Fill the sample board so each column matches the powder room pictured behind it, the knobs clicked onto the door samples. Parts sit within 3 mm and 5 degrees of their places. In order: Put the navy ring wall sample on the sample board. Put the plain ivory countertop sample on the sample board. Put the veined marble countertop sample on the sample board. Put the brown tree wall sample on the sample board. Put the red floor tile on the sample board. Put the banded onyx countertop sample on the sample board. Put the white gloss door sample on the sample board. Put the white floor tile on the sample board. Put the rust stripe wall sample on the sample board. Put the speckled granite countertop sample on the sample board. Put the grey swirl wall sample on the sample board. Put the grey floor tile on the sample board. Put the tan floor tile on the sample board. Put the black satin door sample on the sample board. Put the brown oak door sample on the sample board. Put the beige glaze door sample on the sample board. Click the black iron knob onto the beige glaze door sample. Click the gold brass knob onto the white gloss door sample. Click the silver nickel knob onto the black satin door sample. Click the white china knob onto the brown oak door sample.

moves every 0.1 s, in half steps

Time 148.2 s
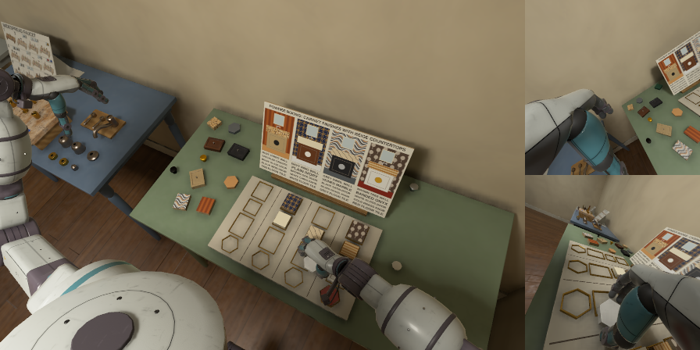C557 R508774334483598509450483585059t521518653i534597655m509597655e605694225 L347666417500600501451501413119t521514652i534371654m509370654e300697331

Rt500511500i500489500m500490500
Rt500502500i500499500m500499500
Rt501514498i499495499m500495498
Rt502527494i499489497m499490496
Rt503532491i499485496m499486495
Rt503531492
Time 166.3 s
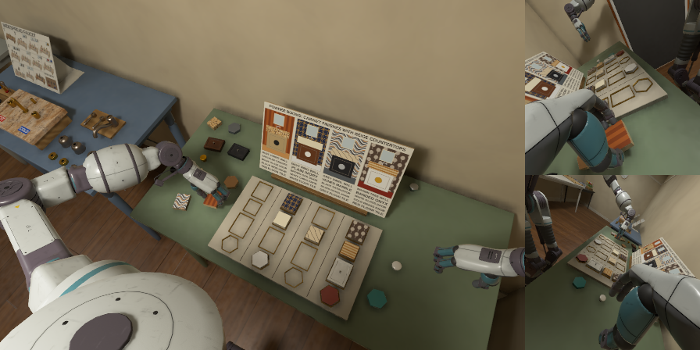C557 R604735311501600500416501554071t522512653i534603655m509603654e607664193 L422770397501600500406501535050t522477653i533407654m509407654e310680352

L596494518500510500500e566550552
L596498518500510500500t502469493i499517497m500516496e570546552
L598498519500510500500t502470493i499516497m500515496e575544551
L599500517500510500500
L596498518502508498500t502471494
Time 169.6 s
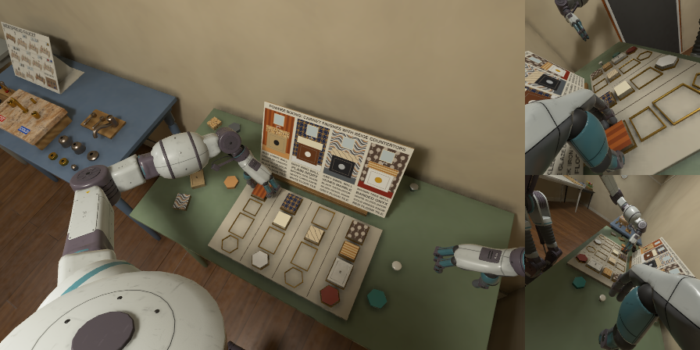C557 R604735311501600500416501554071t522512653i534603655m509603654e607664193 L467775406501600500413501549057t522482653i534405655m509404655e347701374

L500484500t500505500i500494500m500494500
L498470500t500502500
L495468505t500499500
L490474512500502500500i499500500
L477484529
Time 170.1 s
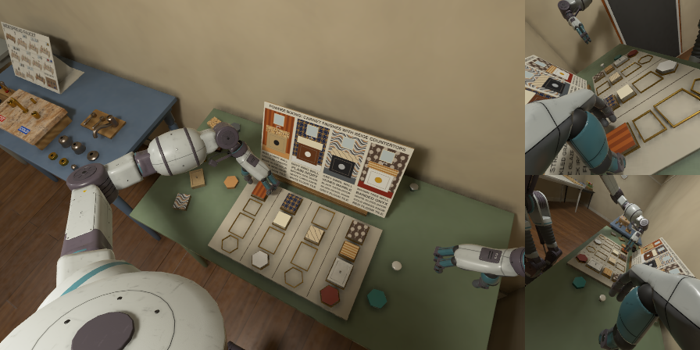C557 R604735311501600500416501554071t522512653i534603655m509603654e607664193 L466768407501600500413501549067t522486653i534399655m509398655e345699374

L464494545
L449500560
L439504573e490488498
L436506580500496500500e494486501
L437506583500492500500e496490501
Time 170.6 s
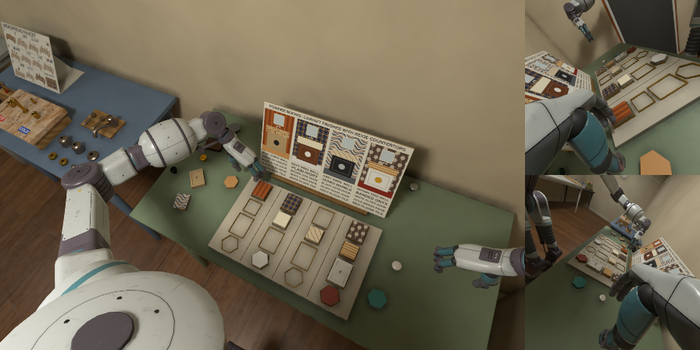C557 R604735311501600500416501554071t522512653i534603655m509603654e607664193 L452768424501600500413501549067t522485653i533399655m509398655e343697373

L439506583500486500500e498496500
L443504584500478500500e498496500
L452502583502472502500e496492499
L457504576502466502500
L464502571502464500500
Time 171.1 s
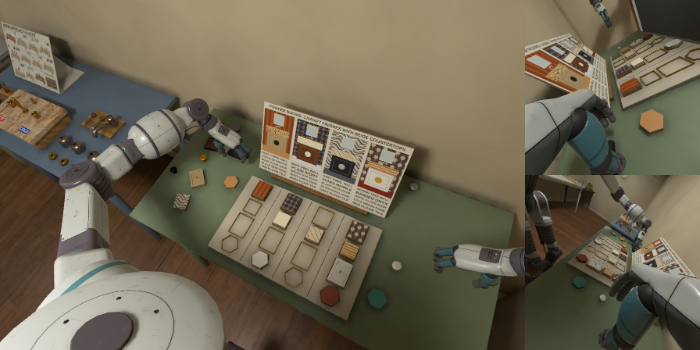C557 R604735311501600500416501554071t522512653i534603655m509603654e607664193 L438770445501600499404501529067t522485653i533399655m509398655e343696374

L468498568502464500500
L469498564502464500500
L469498566502462500500
L469500566502462500500
L471500566502464500500e503490505
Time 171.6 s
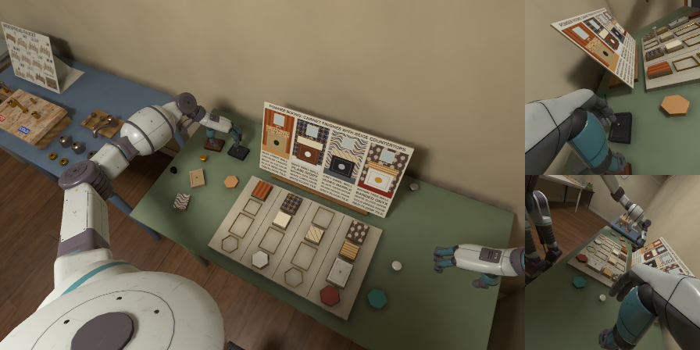C557 R604735311501600500416501554071t522512653i534603655m509603654e607664193 L429770463501600499400501496067t522485653i533399655m509398655e343695374

L471500566502464500500
L471500566502464500500
L469502564502462502500
L469498566502462500500
L469498566504464501500
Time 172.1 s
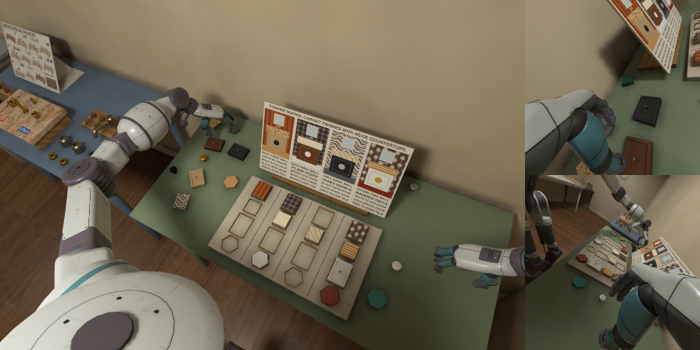C557 R604735311501600500416501554071t522512653i534603655m509603654e607664193 L420770481501600499407501463067t522485653i533399655m509398655e346694376

L471500566504464501500
L471500566502464500500
L471502564502464502500e526490514
L474504557502468502500e524490514
L482508546504474501500e524498512
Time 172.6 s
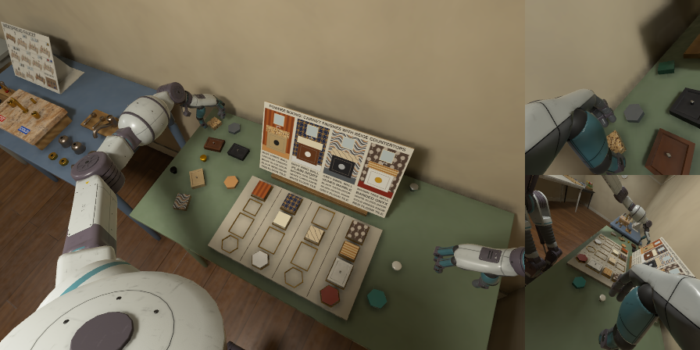C557 R604735311501600500416501554071t522512653i534603655m509603654e607664193 L412770498501600499423500436067t522485653i533399655m509398655e353693380

L487516530502482500500e521504508
L493516519502490500500
L499516508502496502500
hold
hold
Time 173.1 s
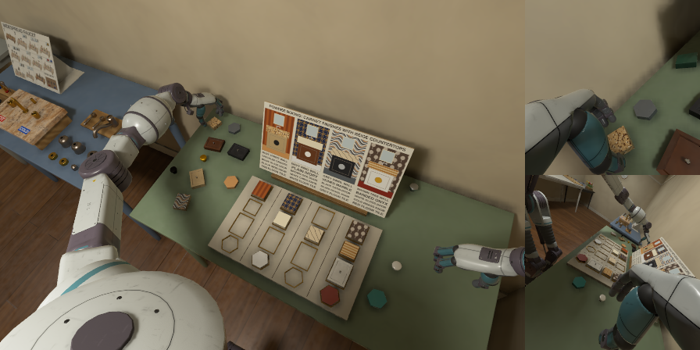C557 R604735311501600500416501554071t522512653i534603655m509603654e607664193 L410773503500600500430500429067t522485653i533399655m509398655e357694381

hold
L502512500
L502526500500498500500
L502532498
L502526500
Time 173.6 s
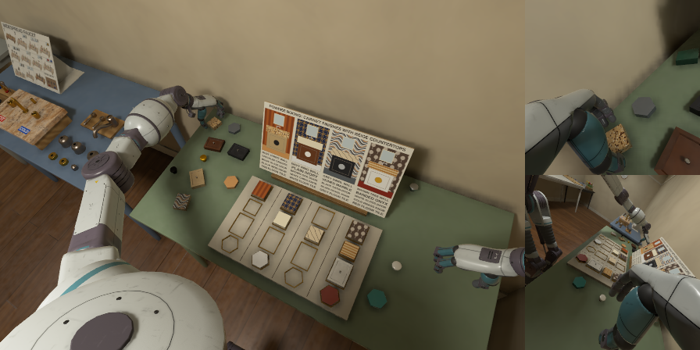C557 R604735311501600500416501554071t522512653i534603655m509603654e607664193 L410777502500600500430500428067t522485653i533399655m509398655e358696381

L502514500
hold
hold
hold
L500502500t500498500i500502500m500502500
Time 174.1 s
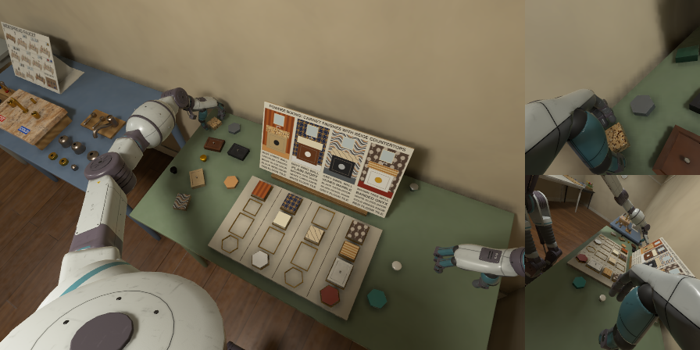C557 R604735311501600500416501554071t522512653i534603655m509603654e607664193 L410779502500600500430500428066t522485653i533399655m509398655e359697381

Lt500495500i500505500m500505500
L500502500t500492500i500508500m500509500
Lt500490500i500510500m500510500
Lt500489500i500511500m500511500
Lt500491500i500505500m500501500
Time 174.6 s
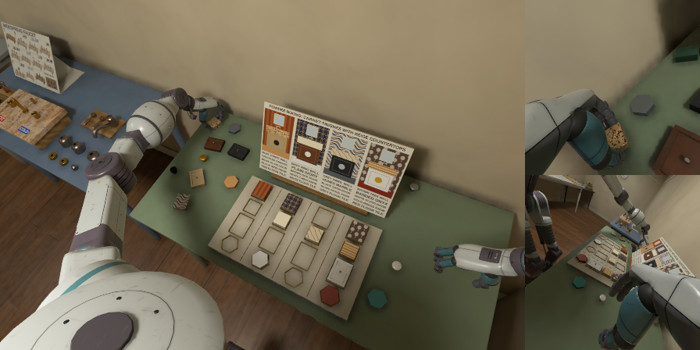C557 R604735311501600500416501554071t522512653i534603655m509603654e607664193 L410779502500600500430500428047t522476654i534410655m509409655e359697381

Lt500496499i500502499m500502499
L500498500t501483496i499508498m499508497
L500486500t502471492i499515496m499515495
L500468500t503468491i498516496m499516494
L503446492500504500500t503467491i498519496m499518495
L508436479500508500500m499518495
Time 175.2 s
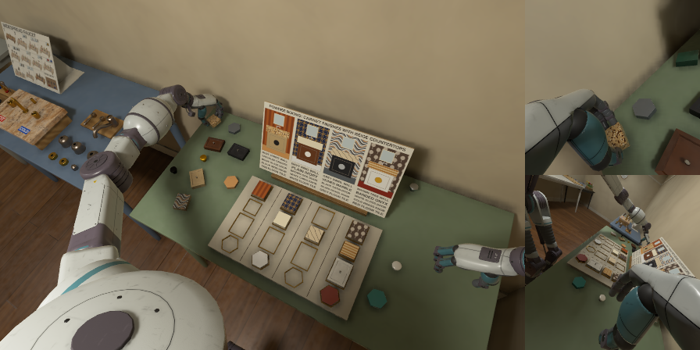C557 R604735311501600500416501554071t522512653i534603655m509603654e607664193 L411773502500600500429500429044t522474653i533410654m509410654e356694381

L515438460500512500500
L524450439500520498500e439474480
L534470420500526498500e437482475
L538486407498532500500t503469491i499516496m500516495e443490474
L541500399496534499500e453494476
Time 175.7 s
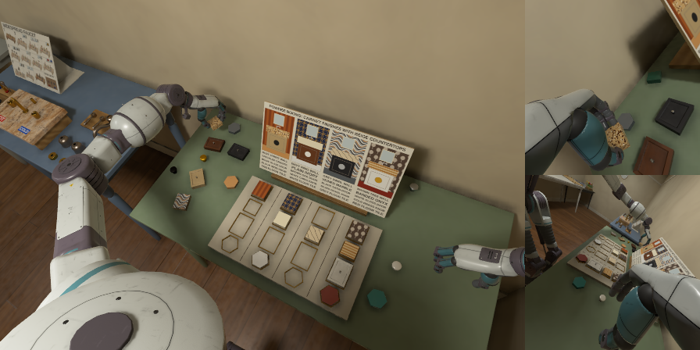C557 R604735311501600500416501554071t522512653i534603655m509603654e607664193 L418763485500600502417501444044t522475653i533411655m509410654e340689375

L543498400498534500500t502470492m499515495
L543498400498534498500m499515495
L542502397496534499500
L541500399496534499500
L541500399498534500500
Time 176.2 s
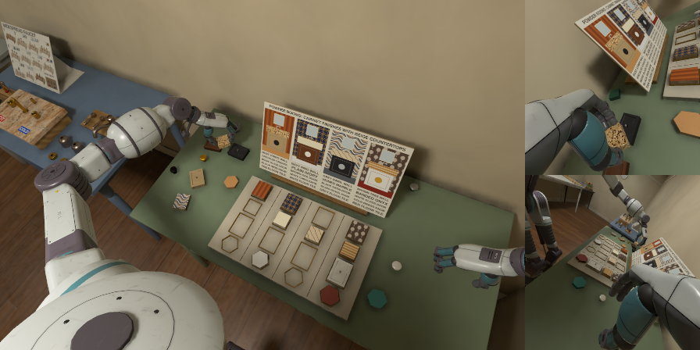C557 R604735311501600500416501554071t522512653i534603655m509603654e607664193 L429762458500600501404501472044t521475653i534411654m509410654e330687369

L543502400498534498500
L543500400496534499500e487496492
L541500399496534499500e493496495
L543500400498534500500e495500495
L543500400498534500500e498504498
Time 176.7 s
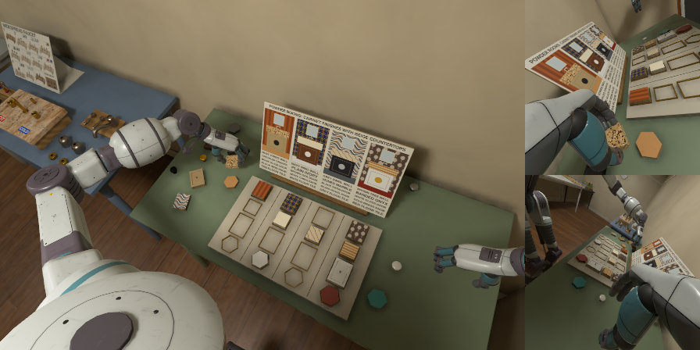C557 R604735311501600500416501554071t522512653i534603655m509603654e607664193 L440762431501600501400501502044t521475653i534411654m509410654e327687366

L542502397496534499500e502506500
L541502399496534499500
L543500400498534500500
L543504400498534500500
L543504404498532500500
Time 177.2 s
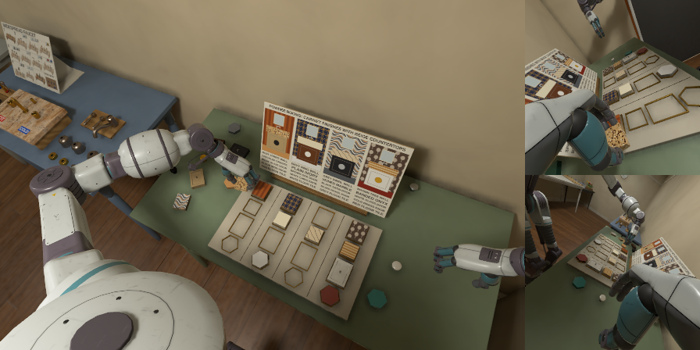C557 R604735311501600500416501554071t522512653i534603655m509603654e607664193 L451762404501600501406501533044t521475653i534411654m509410654e328689366

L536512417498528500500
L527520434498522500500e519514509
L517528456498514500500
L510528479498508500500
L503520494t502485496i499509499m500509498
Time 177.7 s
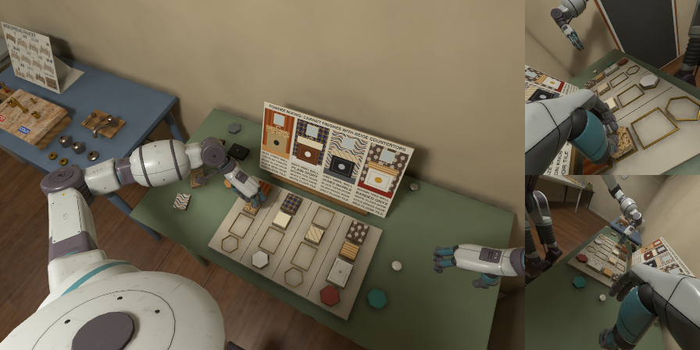C557 R604735311501600500416501554071t522512653i534603655m509603654e607664193 L458768389501600500413501549003t523448647i532425651m508424650e332693368

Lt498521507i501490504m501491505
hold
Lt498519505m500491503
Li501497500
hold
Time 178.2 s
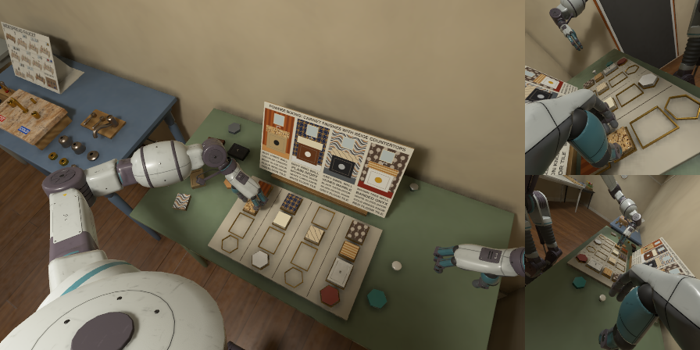C557 R604735311501600500416501554071t522512653i534603655m509603654e607664193 L458769389501600500413501549032t521468653i533415655m509416654e332694368

L496498501
L488492502500498500500t500504500i500497500m500496500
L473488504500496500500t500507500i500493500m500493500
L452488508500494500500t500510500i500490500m500490500
L431492513500492500500t500511500i500489500m500490500
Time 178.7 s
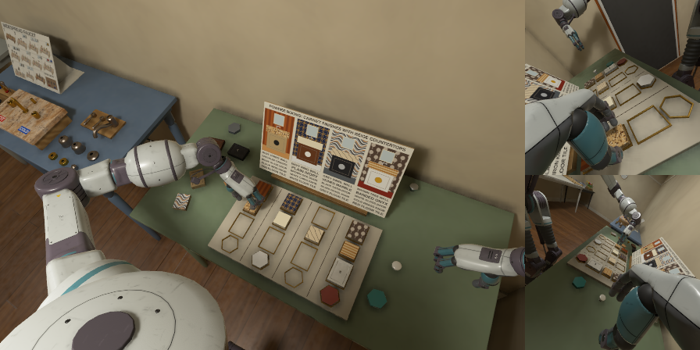C557 R605735311501600500416501554071t522512653i534603655m509603654e607664193 L452767390501600500412501547046t521475653i534408654m509408654e327691365

L412496516500490500500t500511500i500490500m500489500
L402498514500488500500t500510500i500491500m500491500
L400498516500488500500m500494500
L398500517500488502500
L398502517500488502500
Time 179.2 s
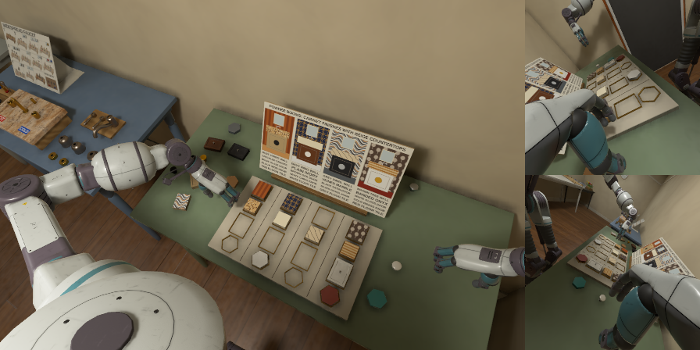C557 R604735311501600500416501554071t522512653i534603655m509603654e607664192 L426766394501600500407501537071t521488653i534396654m509396654e310679353

L400500518500488500500
L400500518500488500500
L398502517500488500500
L398504515498488500500
L404508516498488502500
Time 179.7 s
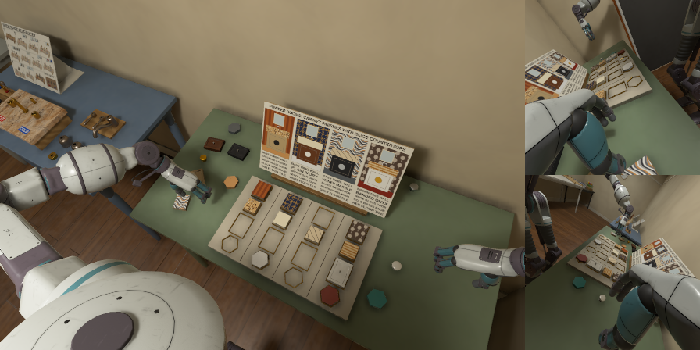C557 R604735311501600500416501554071t522512653i534603655m509603654e607664193 L399767398502600500403502526072t521488653i534396654m509396654e299664341

L416516514500490502500
L435524511500492500500
L463530506
L483528503
L496516501
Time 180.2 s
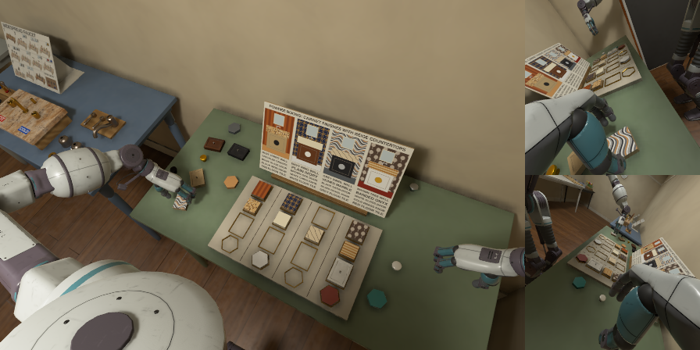C557 R604735311501600500416501554071t522512653i534603655m509603654e607664193 L385773400502600499402502520072t521488653i534396654m509396654e297660338

hold
L500500500
hold
L500504500
L500512500
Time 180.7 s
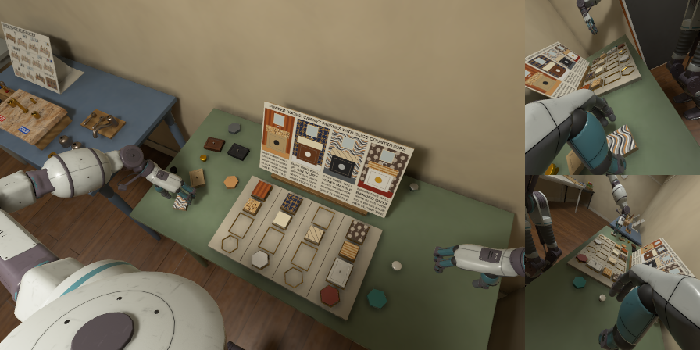C557 R604735311501600500416501554071t522512653i534603655m509603654e607664193 L385774401501600500402501520072t521488653i534396654m509396654e297661338

L498522500502498502500
L498530498
L500534498
L502528500
L502520500
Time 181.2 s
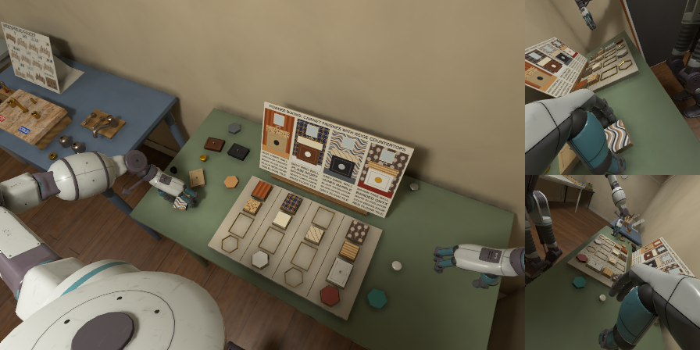C557 R604735311501600500416501554071t522512653i534603655m509603654e607664193 L385781400500600500402500520072t521488653i534396654m509396654e298664339

hold
hold
L498496500t500497500i500501500
L498490500t500494500i500505500m500504500
L500490502t500491500i500508500m500508500
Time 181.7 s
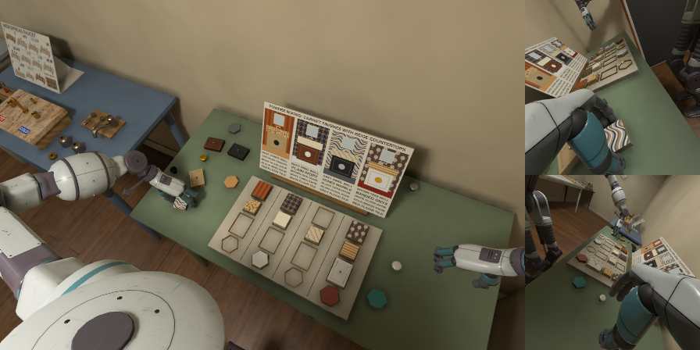C557 R604735311501600500416501554071t522512653i534603655m509603654e607664193 L384781400500600500402500520068t521485653i534398654m509397654e298664339

Lt500489500i500510500m500510500
Lt500489500i500510500m500511500
Lt500497500i500501500m500505500
Lt501496499i499502499m500502499
L500498500t502482497i499508499m500507498
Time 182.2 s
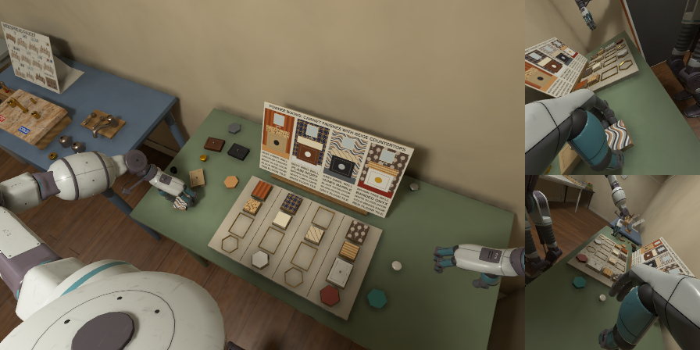C557 R604735311501600500416501554071t522512653i534603655m509603654e607664193 L385780400500600500402500520053t521479653i534405654m509406655e298664339

L500486500t503469493i499515498m500513496
L504470499t503467492i499516497m499515496
L517454497500502500500t502466491i498519496m499518495
L536446492
L563452488500504500500
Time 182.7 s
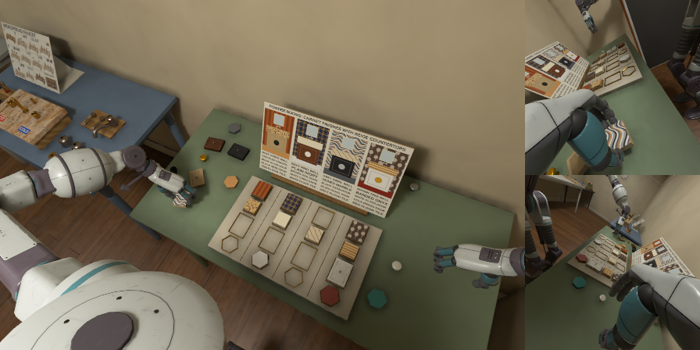C557 R604735311501600500416501554071t522512653i534603655m509603654e607664193 L388771400500600501402500520050t521477653i534407654m509406654e297661338

L586466482498506500500t503466491
L601484480498508500500
L605492481500506500500t503467492i499518497m499517496e530546538
L605498479500506500500e537548543
L607496479500508498500t503468492i499517497m500516496e543548546
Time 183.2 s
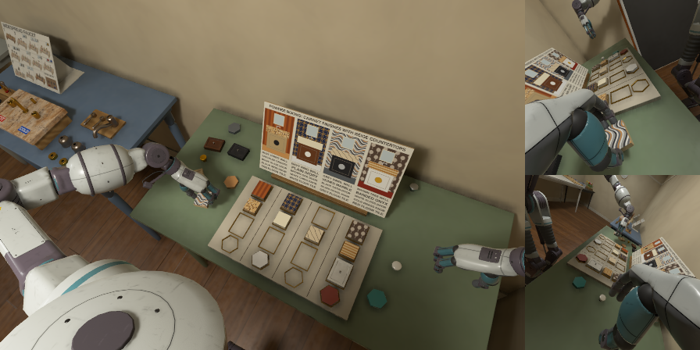C557 R604735311501600500416501554071t522512653i534603655m509603654e607664193 L414766395500600500404500526050t521477653i534407655m509407655e303671346

L605500477500508498500t503470493i498516497m500515496
L605500479500506498500t502471493
L605500479500506500500t502472493i498515497m499514496
L607500479500506500500t502472494
L607498479500506500500t502473494e567546548
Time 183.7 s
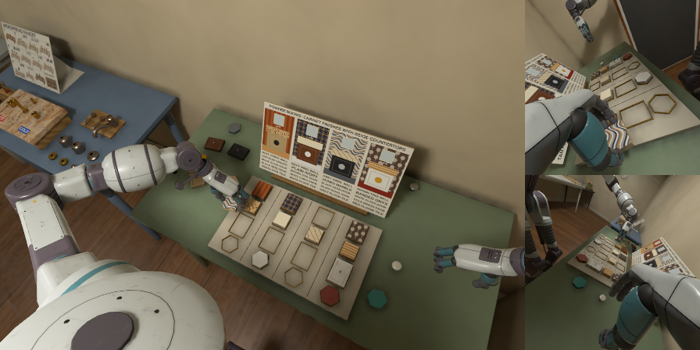C557 R604735311501600500416501554071t522512653i534603655m509603654e607664193 L442766389500600500405500533050t521477653i534407655m509407655e318685359

L605498479500508498500t502472494e571542546
L605498479500508498500e576542545
L605502479500506500500e580542542
L605500479502506498500
L605498479502508498500
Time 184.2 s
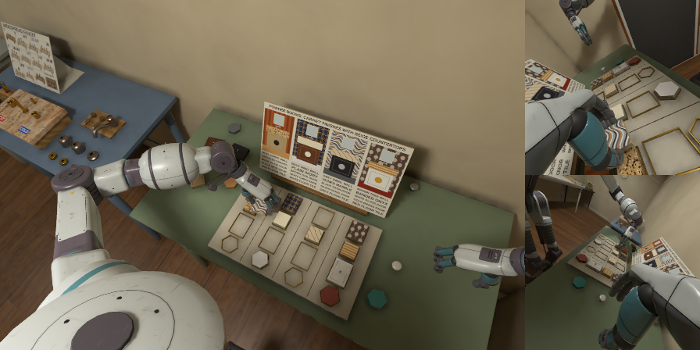C557 R604735311501600500416501554071t522512653i534603655m509603654e607664193 L471766384501600500408500539050t521477653i533407655m509407655e339697371

L603500479500508500500
L607498479500506500500
L605500477500506498500e596524530
L605500479500506498500
L605500479500506498500
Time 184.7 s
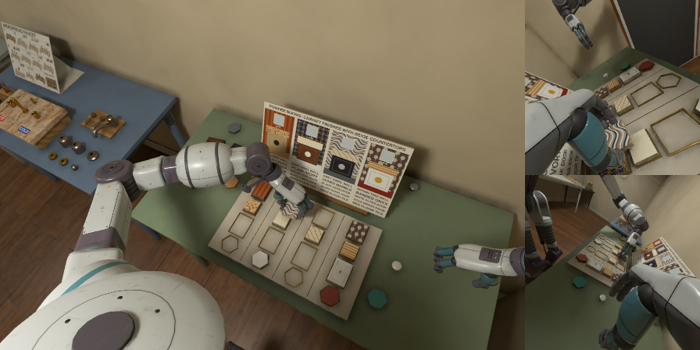C557 R604735311501600499416501554071t522512653i534603655m509603654e607664193 L499766378500600499410501545050t521477653i533407655m509407655e365705380

L603500479502506498500
L592504481502506500500
L580506485500506500500e580508507
L557510489500504498500
L534514493
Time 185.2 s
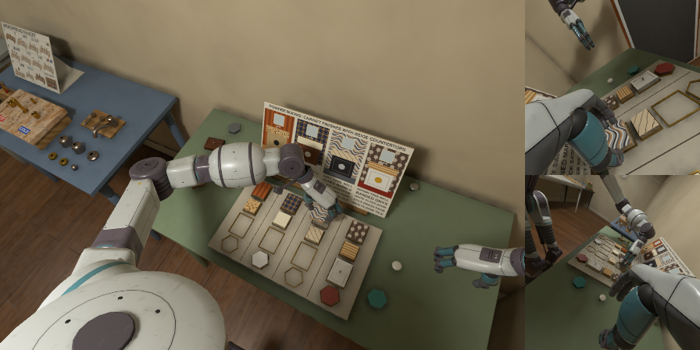C557 R605735311501600500416501554071t522512653i534603655m509603654e607664193 L522767374500600500413500549050t521477653i533407655m509407655e388709383

L513514494
hold
hold
hold
L500506500
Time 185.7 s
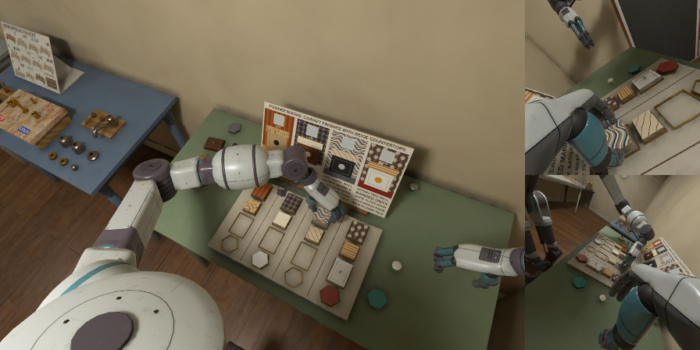C557 R604735311501600500416501554071t522512653i534603655m509603654e607664193 L523769373501600500413501549050t521477653i533407655m509407655e389710382

L500512500
L500518500
L500520502
L500518500
L500512500
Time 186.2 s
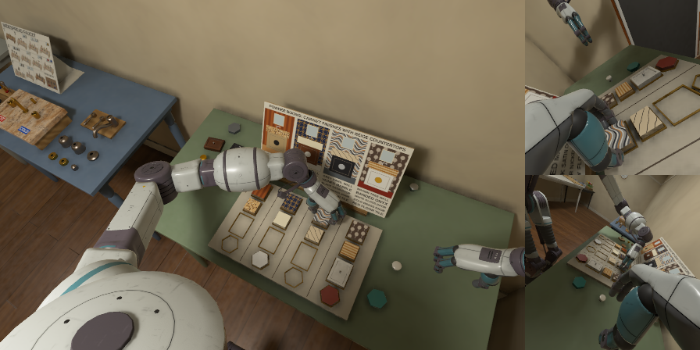C557 R604735311501600500416501554071t522512653i534603655m509603654e607664193 L524773374501600500413501549050t521477653i533407655m509407655e390712381

L500510500
L500508500
L500506500
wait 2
Lt501485498i500507499m500507498
L500500500t501500500i500501500m500501500
Lt500501500i500499500m500499500
hold
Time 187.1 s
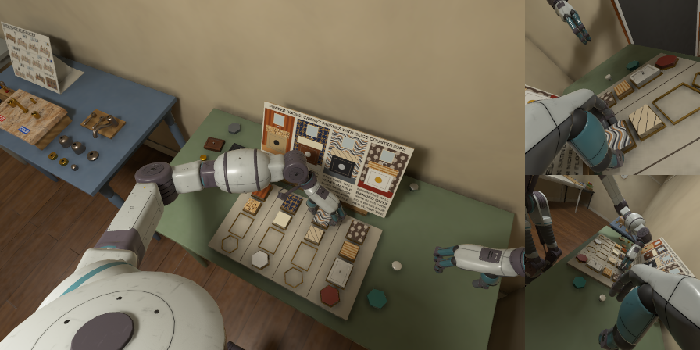C557 R604735311501600500416501554071t522512653i534603655m509603654e607664193 L524775374501600500413501549054t521480653i534406655m509405655e390713381

Lt500499500i500499500m500499500
Lt500500499i500499500m500499500
Lt500504500i500495500m500495500
L500496500t500509500i500491500m500491500
L500482500
L500466500t500504500i500497500m500497500
L498458502
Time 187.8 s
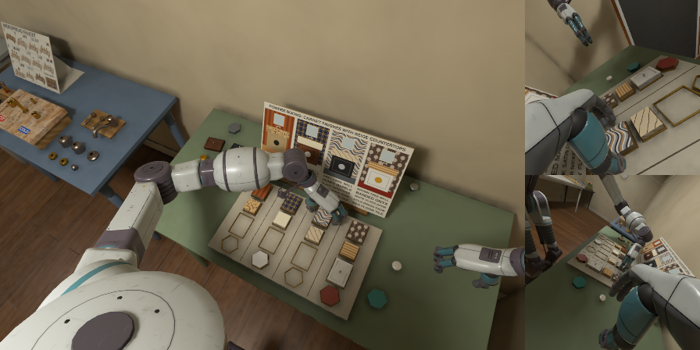C557 R604735311501600500416501554071t522512653i534603655m509603654e607664193 L524771374501600500413501549071t521488653i534397655m509396655e389711381

L493456505
L479464517e480476511
L460474532
L437486548
L423490558498500500500
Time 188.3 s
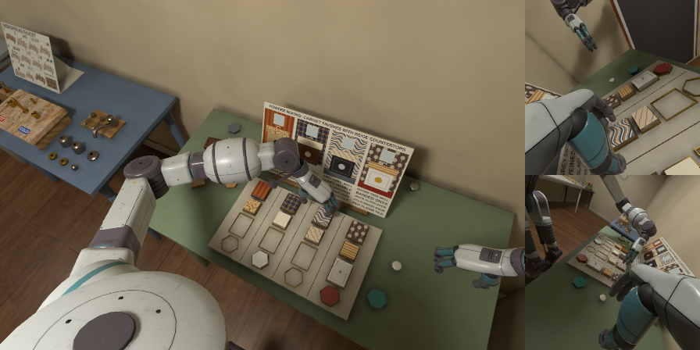C557 R605735311501600500416501554071t522512653i534603655m509603654e607664192 L515763380501600500413501549071t521488653i534397655m509397655e382706383

L416494563
L416498563e434480493
L416502563e438478494
L416502565e441480490
L414502565e445484489
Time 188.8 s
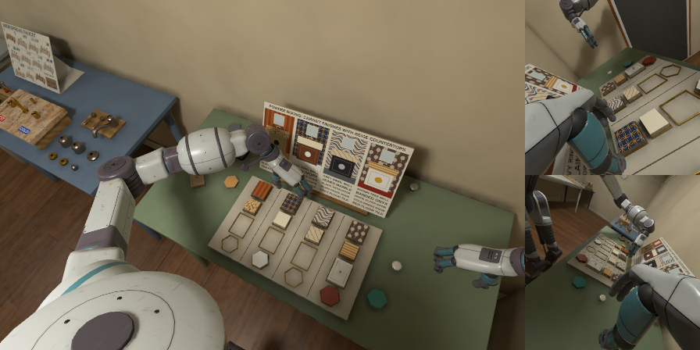C557 R604735311501600500416501554071t522512653i534603655m509603654e607664193 L493763397501600499413501549070t521488653i534397655m509397655e364702381

L416498567e449482489
L414502563e453484490
L414502563e455484488
L416498565e461484489
L416500565e465484490
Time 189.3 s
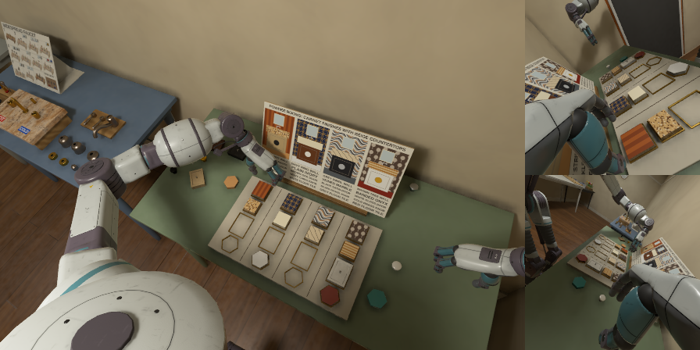C557 R604735311501600500416501554071t522512653i534603655m509603654e607664192 L470762414502600500413502549070t521488653i534397655m509397655e351697377

L416502565500498502500
L418500567500496502500
L424500568500492502500
L432500570502486502500
L444500568502478500500e483486495
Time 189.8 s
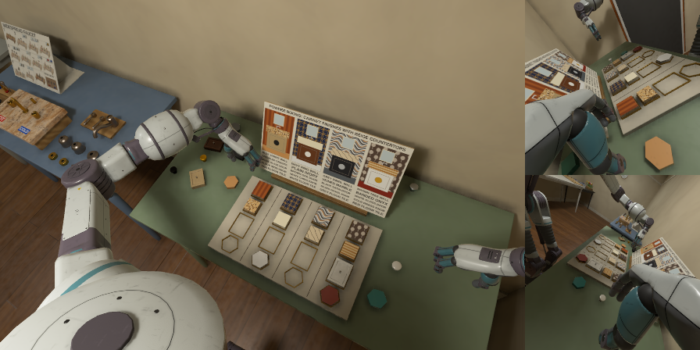C557 R604735311501600500416501554071t522512653i534603655m509603654e607664192 L449763432501600499410501544070t521488653i534397655m509397655e344695375

L457500562500472500500e484486497
L472500556500466500500
L484502550502464502500
L492498549502464500500
L494498548502464500500
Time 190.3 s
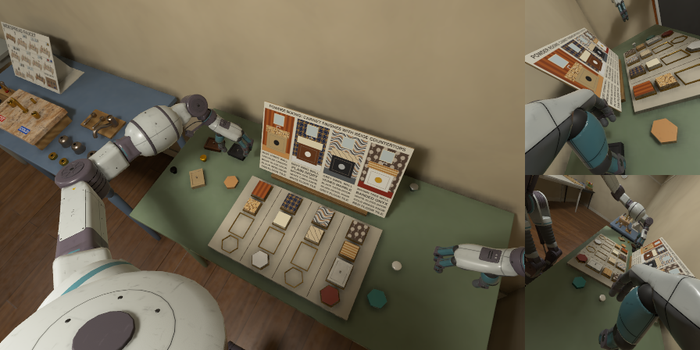C557 R604735311501600500416501554071t522512653i534603655m509603654e607664192 L441763447501600499401501515070t521488653i534397655m509397655e341693374

L494500546502462500500
L494498546502462500500
L494500546502462500500
L494500546502464500500
L494500546502464498500e498488502
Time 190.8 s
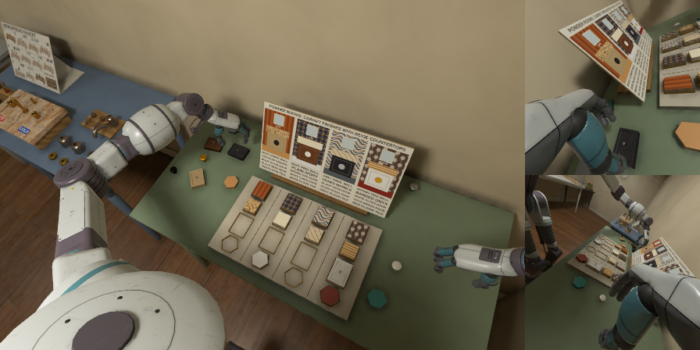C557 R604735311501600500416501554071t522512653i534603655m509603654e607664193 L439763460500600499402500481070t521488653i534397655m509397655e341692374

L494500546502462498500
L494498548502462500500
L494500546502464500500
L496498546502464500500
L494500546502462500500
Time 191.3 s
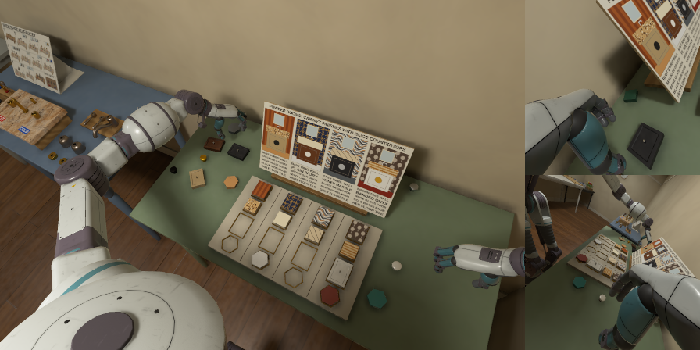C557 R604735311501600500416501554071t522512653i534603655m509603654e607664193 L437763472501600499414500449070t521488653i534397655m509397655e342690375

L494500546502462500500
L494500546502464500500
L496500546504464501500
L494502546502464500500
L495506544502464500500
